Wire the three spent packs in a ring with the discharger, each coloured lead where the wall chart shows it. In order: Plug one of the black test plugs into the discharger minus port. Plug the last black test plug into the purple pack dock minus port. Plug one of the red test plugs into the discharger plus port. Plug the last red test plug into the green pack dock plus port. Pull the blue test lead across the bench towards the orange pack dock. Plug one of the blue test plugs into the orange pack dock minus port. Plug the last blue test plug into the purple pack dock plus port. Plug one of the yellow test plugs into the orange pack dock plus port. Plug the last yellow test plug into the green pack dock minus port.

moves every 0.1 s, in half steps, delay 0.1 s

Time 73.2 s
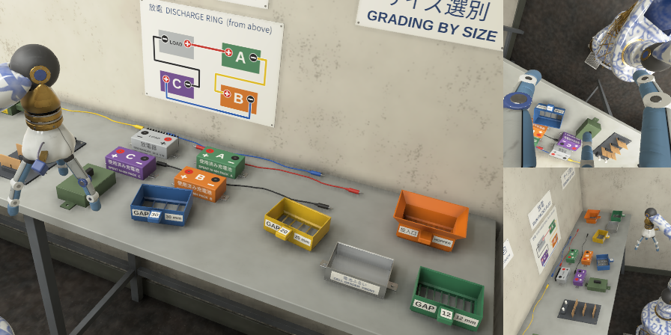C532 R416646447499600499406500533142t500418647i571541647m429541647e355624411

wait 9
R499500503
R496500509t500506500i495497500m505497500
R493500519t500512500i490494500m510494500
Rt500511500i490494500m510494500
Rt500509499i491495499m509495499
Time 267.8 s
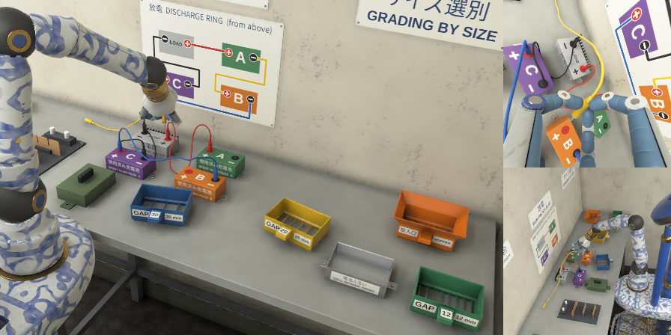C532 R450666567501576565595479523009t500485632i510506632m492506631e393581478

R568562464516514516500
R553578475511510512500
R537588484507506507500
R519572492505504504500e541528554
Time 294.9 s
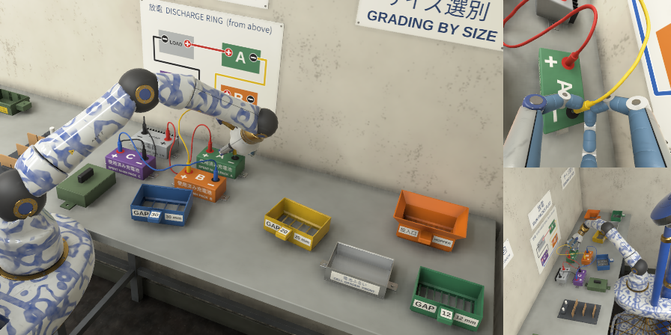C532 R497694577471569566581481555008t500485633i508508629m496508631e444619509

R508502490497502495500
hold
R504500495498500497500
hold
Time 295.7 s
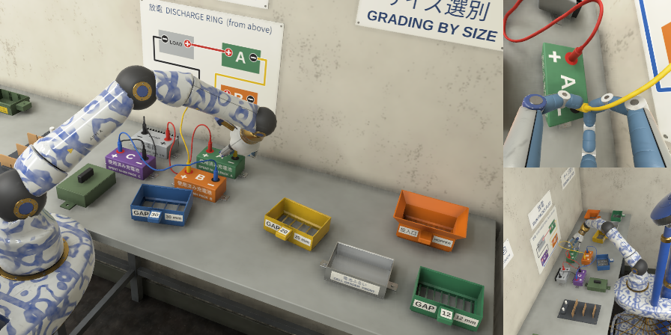C532 R498694576474572565581480555007t500485633i507507630m495507630e443618509

R502500499t500522481i482487483m517485481
R502502499i482487482m517485480
R502504499
R502506499
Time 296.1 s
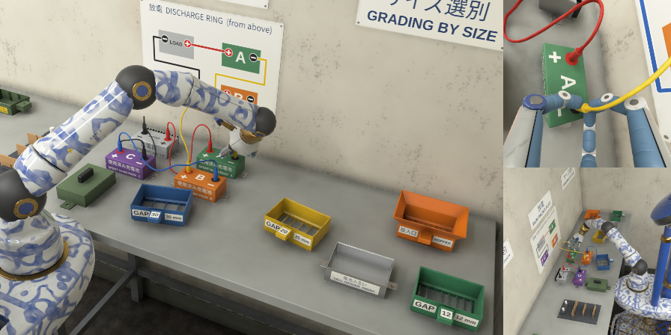C532 R497694576474572565581480555006t500485633i507507630m495507630e443618509

R503510500
R503512500t500522481
R503514498
R503516498
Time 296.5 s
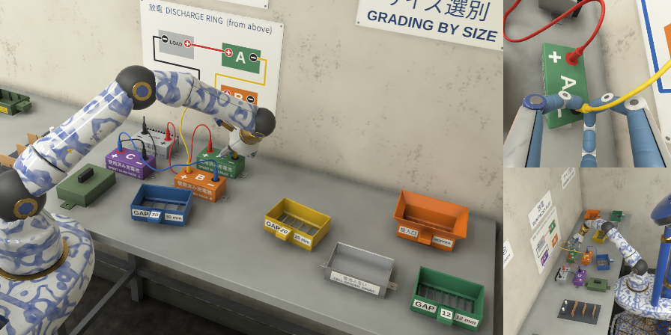C532 R497695576474572565581480555006t500486632i507507630m495507630e443618509

R503518500
R503522500
R503522500
R503524500t500520484i481486480m518485479
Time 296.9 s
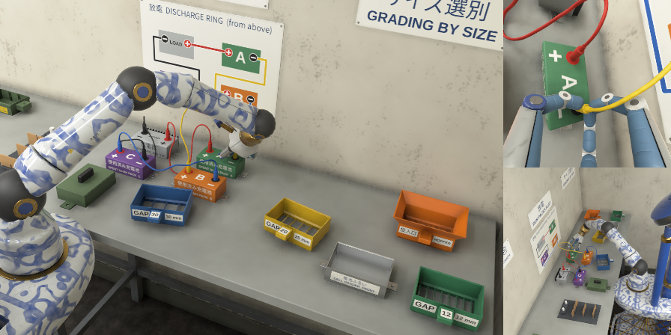C532 R497696576474572565581480555006t500486632i507507629m495508630e443618509

R501528502
R501526502
hold
R503526500
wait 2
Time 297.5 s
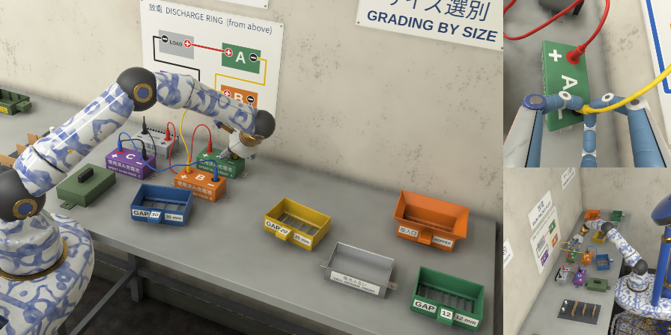C532 R497697576474572565581480555007t500486631i508507629m495508629e444619509

R503512500t500510493i489492492m510491491
R503500500t500500501i499499500m501500500
R500498500502500499500t500499500i500500501m500501500
R500496500t500499499i501501500m499501500
R507484493t500499499i502500500m498500500
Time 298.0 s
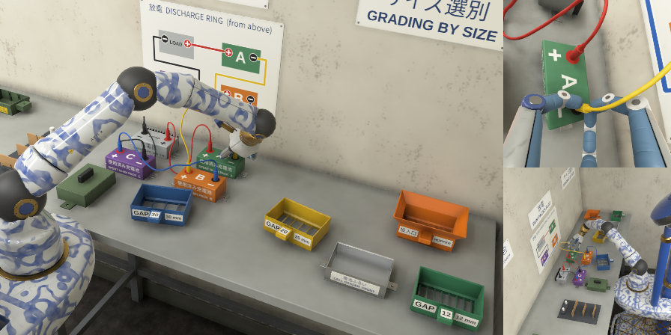C532 R497696576474572564581480555009t500484633i508508629m495509630e443618509

R516468481t500498499i502501499m498500499
R528454466t500495500i506502501m491503501
R538446456i507502502m491502502
R537442452t500498501i506501503m492501503
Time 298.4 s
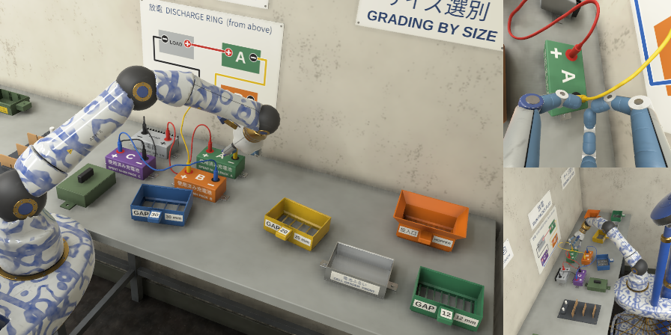C532 R501690572474572565581480555015t500481632i511509629m491509630e444617507

R532440451497500500500
R524436451i502500501m497500501
R522434451497500500500
R520432455497500500500
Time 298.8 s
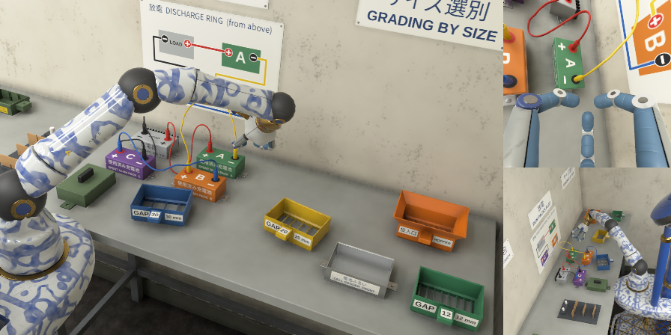C532 R508677562475573564581480555024t500479633i517510632m484510632e446616501

R518434456
R515446462499500498500
R511462473
R504480488
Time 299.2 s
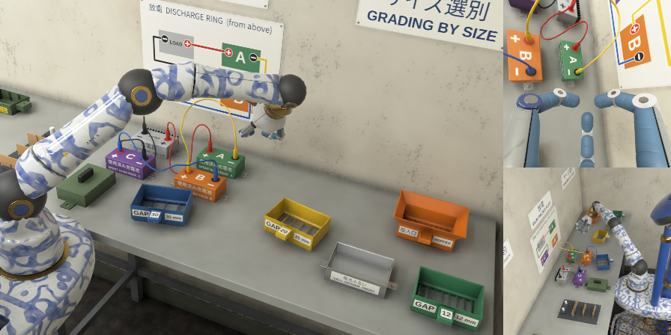C532 R512664553475574563581480555025t500479633i517510632m482511633e448614496

R500494497498500501500
hold
hold
hold
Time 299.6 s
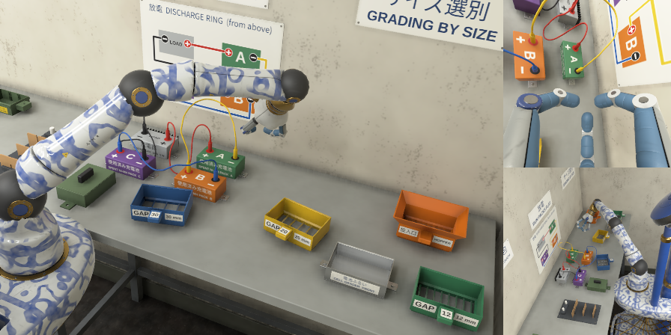C532 R513660551475574562581481555025t500479633i517510632m482511633e448614495

R500500500
hold
hold
hold
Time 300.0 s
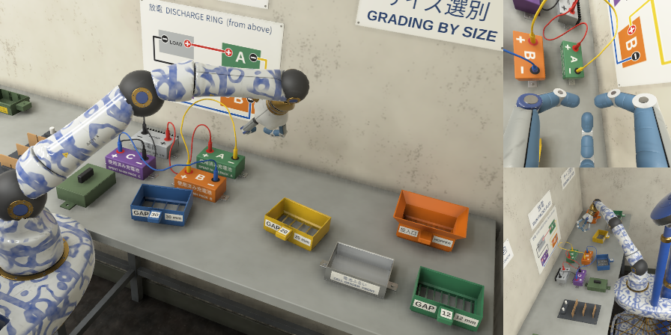C532 R513661551475574562581481555025t500479633i517510632m482511633e448614495

hold
hold
hold
hold
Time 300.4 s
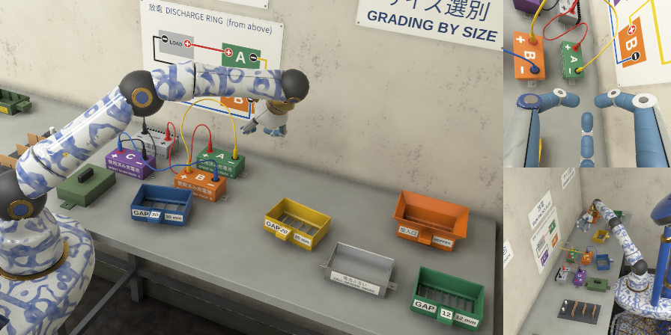C532 R513661551475574562581481555025t500479633i517510632m482511633e448614495

done
